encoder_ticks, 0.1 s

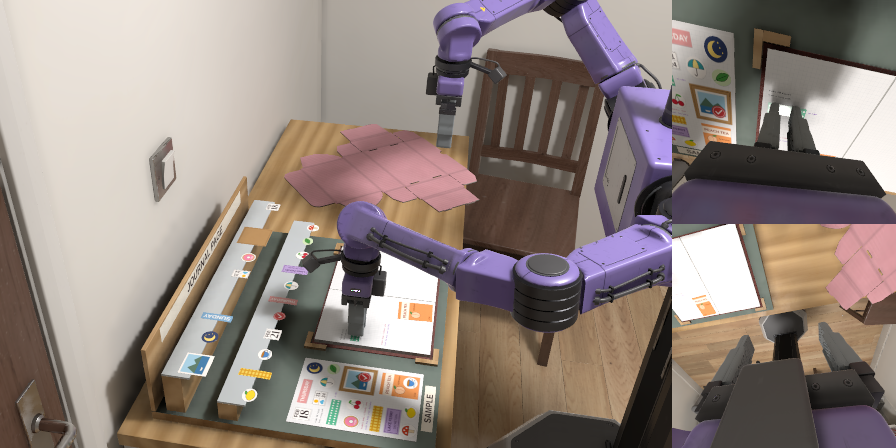R joints 143 24 58 96 106 100 -156, 458 -80 285, 0 0 -100, 0 -100 0, 94. L joints 89 45 84 82 55 103 5, 577 269 46, 0 7 -100, 0 -100 -7, 16. Torso joints 726. Base. Camera 455 1256 919, 14 -82 -55, -98 -18 2
3675,2321,2705,3136,3251,3187,271,94,3061,2561,3000,2985,2668,3223,2109,16,726,0,0,2048

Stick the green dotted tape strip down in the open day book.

3675,2320,2706,3136,3251,3187,271,94,3055,2559,3000,2984,2668,3216,2116,16,726,0,0,2048
